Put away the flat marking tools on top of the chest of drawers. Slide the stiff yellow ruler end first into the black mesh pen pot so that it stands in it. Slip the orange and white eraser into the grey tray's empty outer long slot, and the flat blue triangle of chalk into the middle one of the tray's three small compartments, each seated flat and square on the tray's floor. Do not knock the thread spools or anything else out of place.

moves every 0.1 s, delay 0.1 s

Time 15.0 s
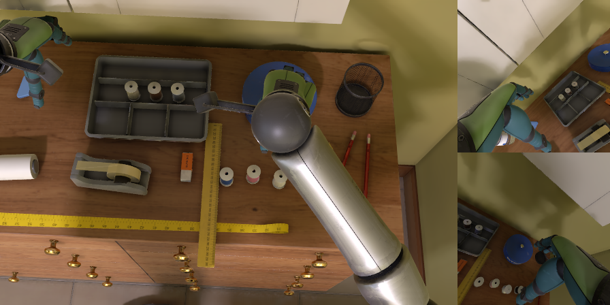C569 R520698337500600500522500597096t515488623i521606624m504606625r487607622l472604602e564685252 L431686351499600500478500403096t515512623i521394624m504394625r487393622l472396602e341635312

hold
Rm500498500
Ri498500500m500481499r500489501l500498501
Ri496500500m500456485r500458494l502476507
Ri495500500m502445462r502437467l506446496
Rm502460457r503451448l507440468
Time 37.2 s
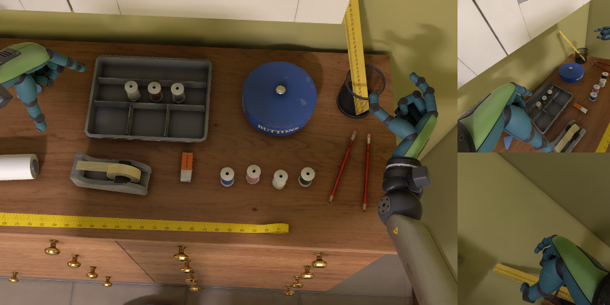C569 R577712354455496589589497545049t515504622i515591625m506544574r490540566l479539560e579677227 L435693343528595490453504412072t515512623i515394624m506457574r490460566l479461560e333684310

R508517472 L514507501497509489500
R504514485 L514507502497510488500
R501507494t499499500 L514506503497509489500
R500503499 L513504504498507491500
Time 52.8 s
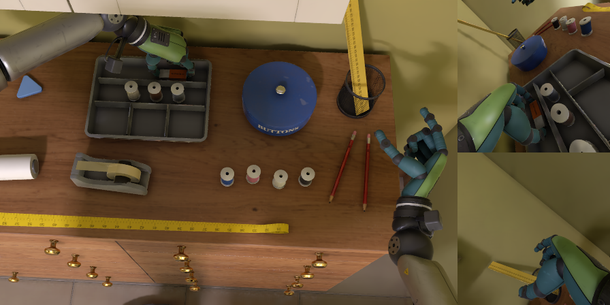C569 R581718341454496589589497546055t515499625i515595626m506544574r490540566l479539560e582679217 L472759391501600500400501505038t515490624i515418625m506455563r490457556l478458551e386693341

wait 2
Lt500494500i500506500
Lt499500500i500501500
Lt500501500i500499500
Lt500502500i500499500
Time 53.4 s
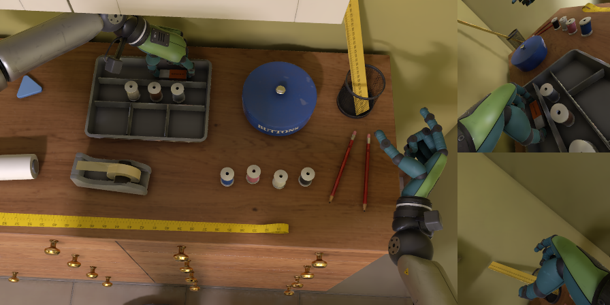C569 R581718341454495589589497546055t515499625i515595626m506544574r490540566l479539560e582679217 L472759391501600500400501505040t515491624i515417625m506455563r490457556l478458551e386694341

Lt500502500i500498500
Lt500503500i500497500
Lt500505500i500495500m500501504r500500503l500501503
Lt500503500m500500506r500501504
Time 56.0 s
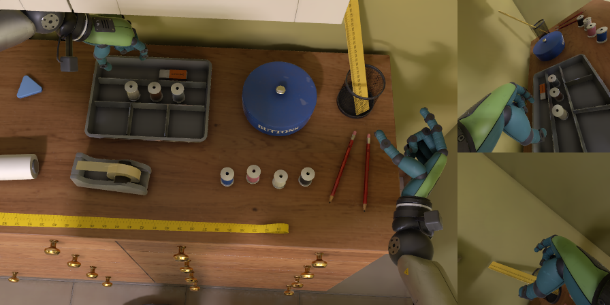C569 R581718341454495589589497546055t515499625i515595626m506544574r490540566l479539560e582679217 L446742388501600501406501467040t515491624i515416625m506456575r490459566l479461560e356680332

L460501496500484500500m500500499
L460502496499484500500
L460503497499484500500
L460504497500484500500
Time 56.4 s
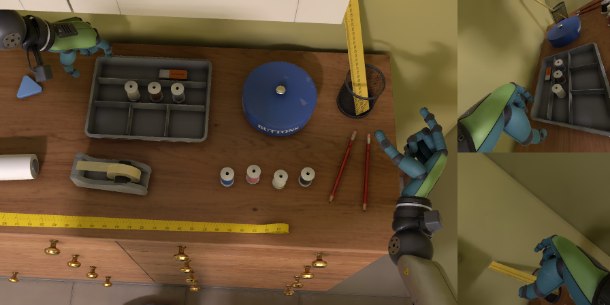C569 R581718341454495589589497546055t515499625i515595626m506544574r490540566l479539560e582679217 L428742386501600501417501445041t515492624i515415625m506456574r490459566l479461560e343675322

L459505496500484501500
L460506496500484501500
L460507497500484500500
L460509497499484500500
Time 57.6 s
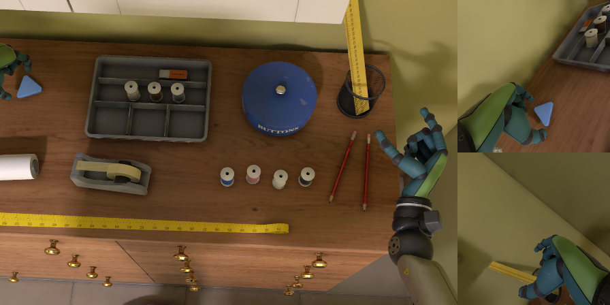C569 R581718341454495589589497546055t515499625i515595626m506544574r490540566l479539560e582679217 L388754382501600501454501411041t515492624i515415625m506456574r490459566l479461560e328664304

hold
hold
L501501500
L502503500
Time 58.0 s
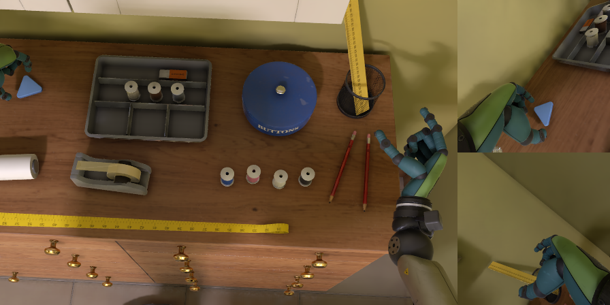C569 R581718341454495589589497546055t515499625i515595626m506544574r490540566l479539560e582679217 L388754382501600501454501411041t515492624i515415625m506456574r490459566l479461560e328664304

L503504500500501500500
L503505500
L503505500
L502505500
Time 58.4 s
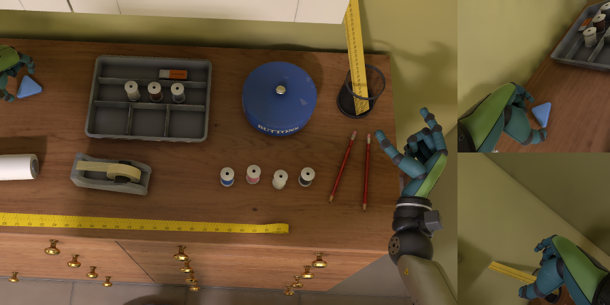C569 R581718341454495589589497546055t515499625i515595626m506544574r490540566l479539560e582679217 L389756382501600501453501412041t515492624i515415625m506456574r490459566l479461560e328665305

L500506500
L500506500
L500505500
L500505500
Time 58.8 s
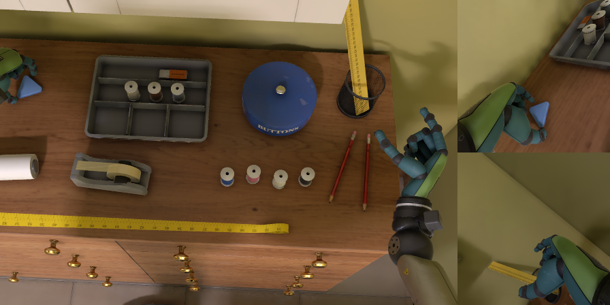C569 R581718341454495589589497546055t515499625i515595626m506544574r490540566l479539560e582679217 L390758382501600501453501412041t515492624i515415625m506456574r490459566l479461560e329666306

L500506500
L500506500
L500505500
L500504500
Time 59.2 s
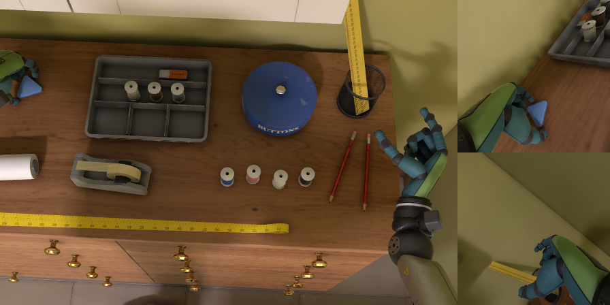C569 R581718341454495589589497546055t515499625i515595626m506544574r490540566l479539560e582679217 L390760382501600501453501412041t515492624i515415625m506456574r490459566l479461560e329667307

L500500500
hold
hold
hold
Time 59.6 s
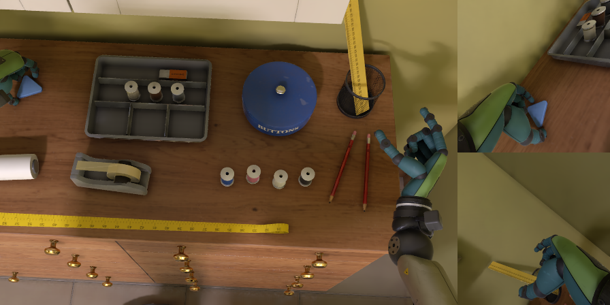C569 R581718341454495589589497546055t515499625i515595626m506544574r490540566l479539560e582679217 L390760382500600501453501412041t515492624i515415625m506456574r490459566l479461560e330667307

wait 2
L499500499
hold
L499501500
L499502500t500497500i500503500
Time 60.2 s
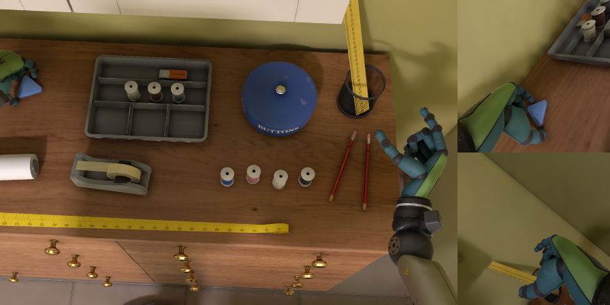C569 R581718341454495589589497546055t515499625i515595626m506544574r490540566l479539560e582679217 L389760382501600501453501412041t515492624i515415625m506456574r490459566l479461560e329667307

Lt500491500i500506500
Lt500489500
L500502501t500495500i500505500
Lt500496500i500505500
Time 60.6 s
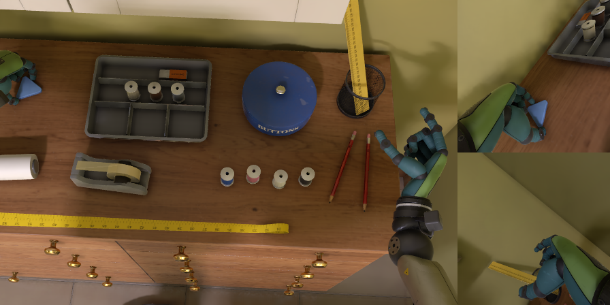C569 R581718341454495589589497546055t515499625i515595626m506544574r490540566l479539560e582679217 L389760382500600500453500412034t515487624i515421625m506456574r490459566l479461560e329666307

Li500505500
Lt500499500i500501500
Lt500495500i500504500m500500499r500500499l500500499
Lt500494500i501505500m500500497r500500497l500500497
Lt500492499i501506499
Li501506499m500500497r500500497l501500497
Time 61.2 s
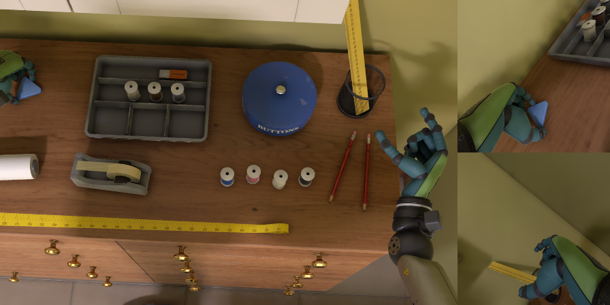C569 R581718341454495589589497546055t515499625i515595626m506544574r490540566l479539560e582679217 L389760382500600500453500412033t515488624i515424626m506456572r490459564l479461558e329667307

Lm500500497r500500497
Lt500492500m500500497l500499498
Lm500500497r500500497l500499498
hold
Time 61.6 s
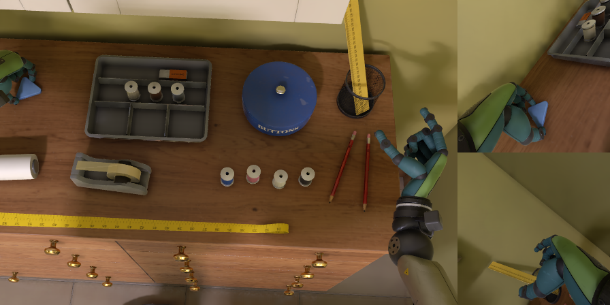C569 R581718341454495589589497546055t515499625i515595626m506544574r490540566l479539560e582679217 L389760382500600500453500412032t515488624i515425625m506456568r490460561l479461555e329667307

L500500500m500499498r499499498l500499499
L502493499
L507486498
L519480494501501500500
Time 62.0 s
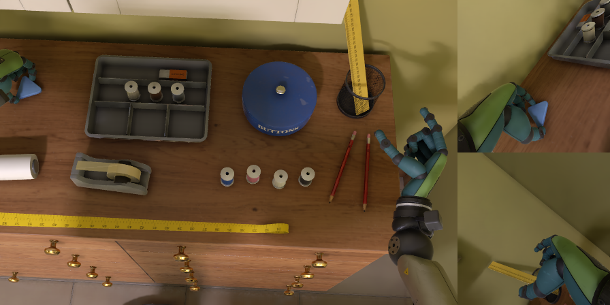C569 R581718341454495589589497546055t515499625i515595626m506544574r490540566l479539560e582679217 L390758382500600500453501412032t515487624i515424625m506455566r490459559l479459553e329666306

L531478490501502500500
L540481487500505500500
L545485486500507500500t501492499r500499499l500500499
L547488485500509500500
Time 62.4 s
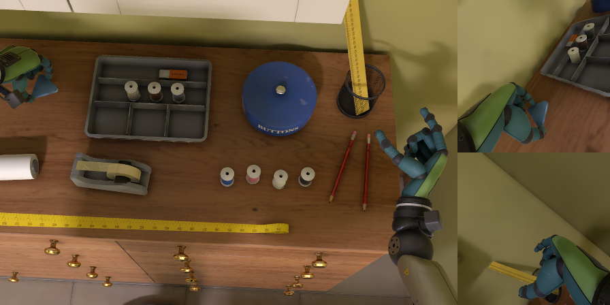C569 R581718341454495589589497546055t515499625i515595626m506544574r490540566l479539560e582679217 L404750377500600501449501414032t515487624i515424625m506455566r490459559l478459553e330666307

L548489484500509500500
L549491484500510500500
L548494484499509500500
L548495484499509499500
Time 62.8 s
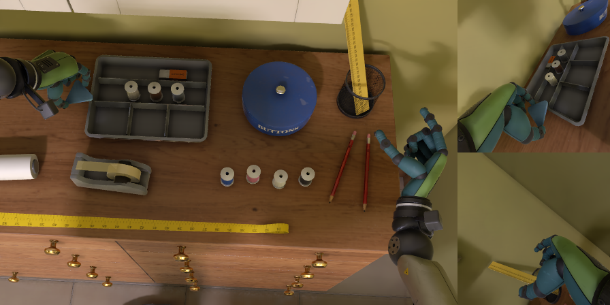C569 R581718341454495589589497546055t515499625i515595626m506544574r490540566l479539560e582679217 L425745371500600501437501422032t515486624i515423625m506455566r490458558l478459552e335672314

L548497484500509499500
L548500484500509500500e527514524
L547504485500508500500
L538509488500506500500
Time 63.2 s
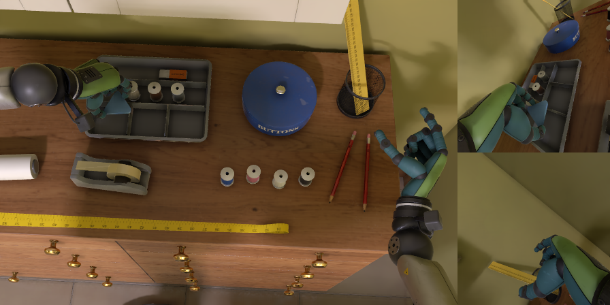C569 R581718341454495589589497546055t515499625i515595626m506544574r490540566l479539560e582679217 L446745364501600501428501431032t515486624i515423625m506455566r490458558l478459552e345678324

L528513490500504500500
L517510494
L508506498
hold
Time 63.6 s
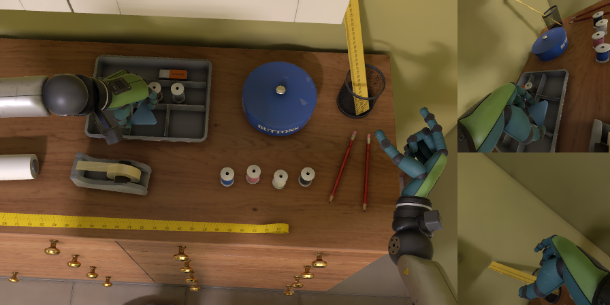C569 R581718341454495589589497546055t515499625i515595626m506544574r490540566l479539560e582679217 L457749361501600501424501434032t515486624i515423625m506455566r490458558l478459552e355684330

L500501500
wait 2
L500500500
L502501500500501500500
L504502501500503500500
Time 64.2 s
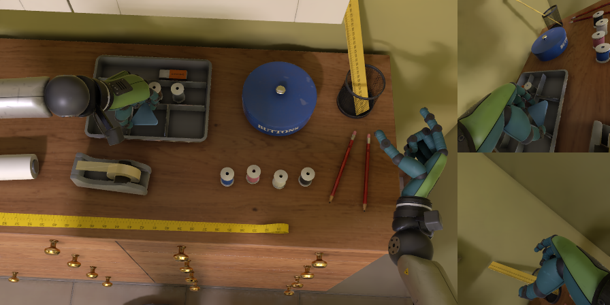C569 R581718341454495589589497546055t515499625i515595626m506544574r490540566l479539560e582679217 L457749361501600501424501435032t515486624i515423625m506455566r490458558l478459552e355685330

L504503502500503500500
L503504501
L501505500
L500505500
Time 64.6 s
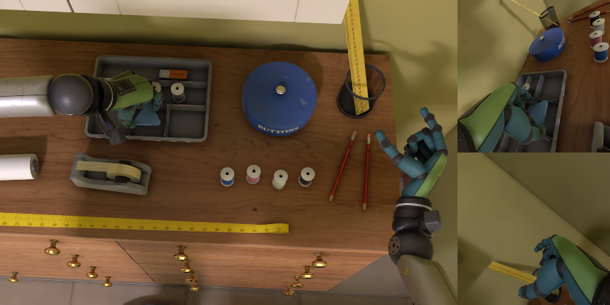C569 R581718341454495589589497546055t515499625i515595626m506544574r490540566l479539560e582679217 L459751361501600501422501437032t515486624i515423625m506455566r490458558l478459552e356685331

L500505500
L500506500
L500506500
L500506500
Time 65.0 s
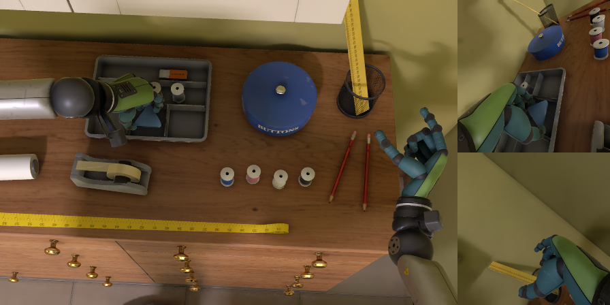C569 R581718341454495589589497546055t515499625i515595626m506544574r490540566l479539560e582679217 L459754361501600501422501437032t515486624i515423625m506455566r490458558l478459552e357686331

L500506500
L500506500
L500505500
L500505500
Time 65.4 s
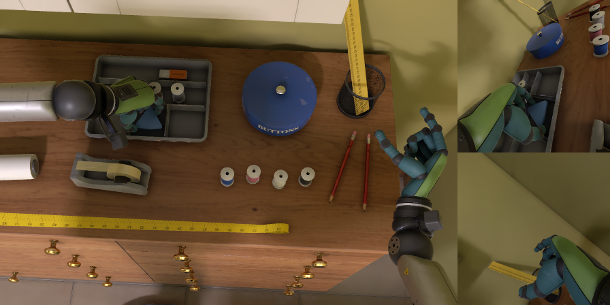C569 R581718341454495589589497546055t515499625i515595626m506544574r490540566l479539560e582679217 L459756361501600501422501437032t515486624i515423625m506455566r490458558l478459552e357687331

L500506500
L500506500
L500506500
L500505500
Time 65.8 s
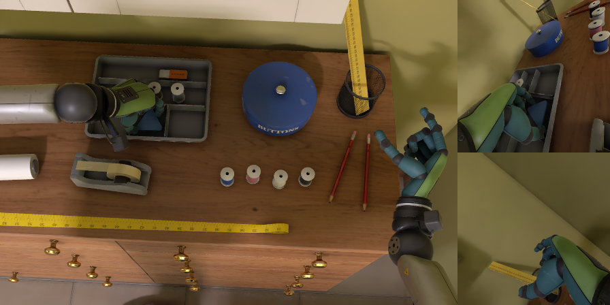C569 R581718341454495589589497546055t515499625i515595626m506544574r490540566l479539560e582679217 L459759361501600501422501437032t515486624i515423625m506455566r490458558l478459552e357688331

L500506500
L500500500
hold
hold
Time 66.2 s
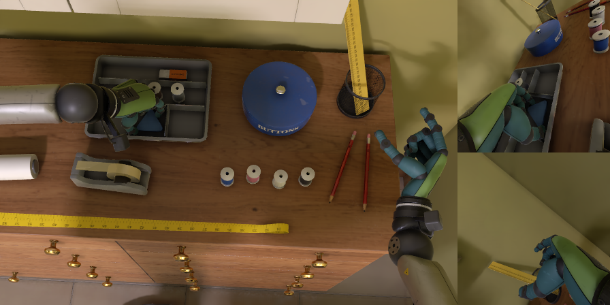C569 R581718341454495589589497546055t515499625i515595626m506544574r490540566l479539560e582679217 L459759361501600500422501437032t515486624i515423625m506455566r490458558l478459552e358689331

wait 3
Lt500496500i500504500
Lt500499500i500501500
Lt500501500i500499500
Lt500502500i500499500
Lt500503500i500498500
hold
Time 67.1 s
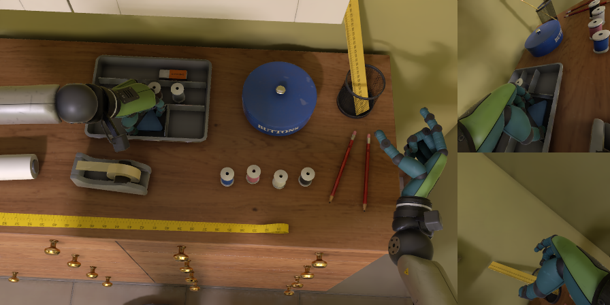C569 R581718341454495589589497546055t515499625i515595626m506544574r490540566l479539560e582679217 L459759361501600501422501437033t516487624i515421625m506455566r490458558l478459552e358689331

Lt500503500
hold
hold
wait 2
L500499500
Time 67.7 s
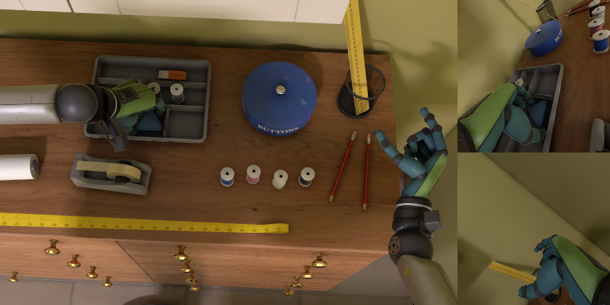C569 R581718341454495589589497546055t515499625i515595626m506544574r490540566l479539560e582679217 L459759361501600501422501437037t515490624i515420625m506455566r490458558l478459552e358689331

L500497500
L500491500
L499484500t500501500i500496500m500501504r500502503l500500502
L498477499t500504500i500492500m500501505r500503504
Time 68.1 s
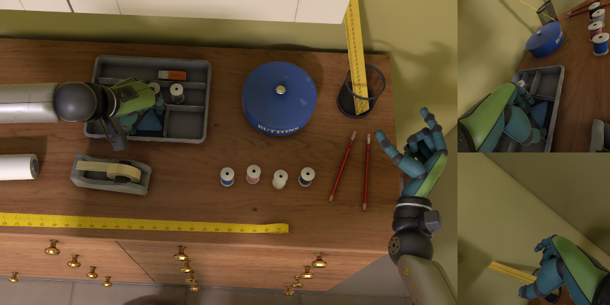C569 R581718341454495589589497546055t515499625i515595626m506544574r490540566l479539560e582679217 L459756361501600501422501437038t515490624i515420625m506455566r490458558l478459552e357688331

L495472498t499500500i500497500m500500506r500501506l501501505
L488468494t500505500i500494500m500500504
L481467491t500508500i500491500m500500503r500499503l500500503
L476467489t500508500i500492500r500500502l500500502
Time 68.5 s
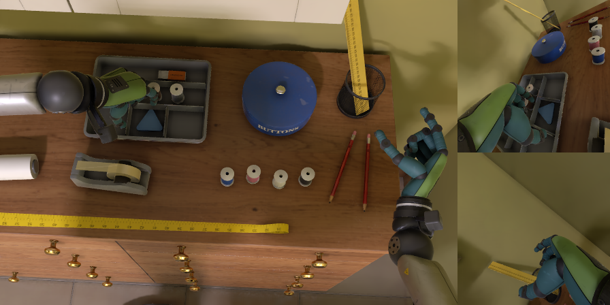C569 R581718341454495589589497546055t515499625i515595626m506544574r490540566l479539560e582679217 L455744360501600501423502437045t515494624i515412626m506456573r490460564l479460557e353683329

L474468489m500500501
L472469488r500500501
L471470487
L470472487500501500500l500501501
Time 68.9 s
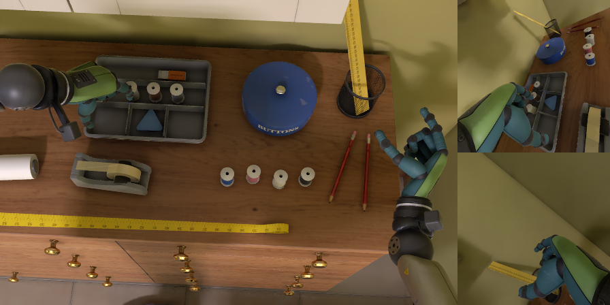C569 R581718341454495589589497546055t515499625i515595626m506544574r490540566l479539560e582679217 L444730354501600501423502437054t515500624i515406626m506456574r490460566l478460559e342675322

L469476486
L472485487
L477494490
L485500494l501500500
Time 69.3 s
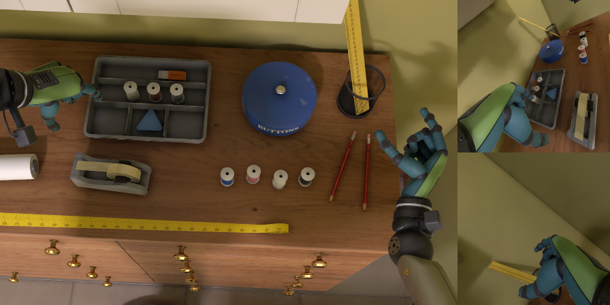C569 R581718341454495589589497546055t515499625i515595626m506544574r490540566l479539560e582679217 L431721349501600501422502437054t515500624i515406626m506456574r490460566l478461560e331667309

L493503497
hold
hold
hold
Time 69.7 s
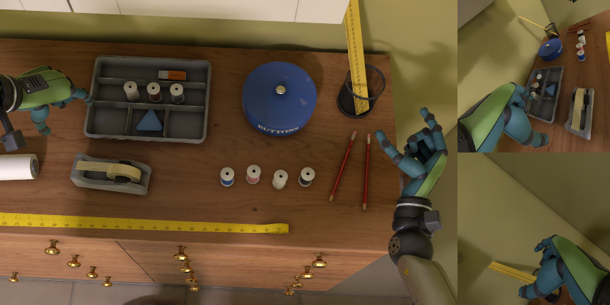C569 R581718341454495589589497546055t515499625i515595626m506544574r490540566l479539560e582679217 L428722347501600501422502437054t515500624i515406626m506456574r490460566l479461560e328664304

hold
hold
hold
hold
